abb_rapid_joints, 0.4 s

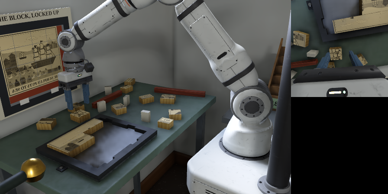R joints -24 31 90 2 60 -158, 584 236 76, -1 3 -100, -1 100 3, 62. Torso joints 359. Base. Camera -201 803 461, 60 -71 -37, -78 -63 -4
MoveAbsJ [-23.6,30.7,89.8,1.9,59.5,-158.0], vmax, fine, tool0;
g_MoveTo 62.2;
Set_torso [359.2];
Set_base [0.0,0.0,0.0];

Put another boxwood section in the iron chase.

MoveAbsJ [-21.8,32.9,87.1,0.4,60.1,-158.4], vmax, fine, tool0;
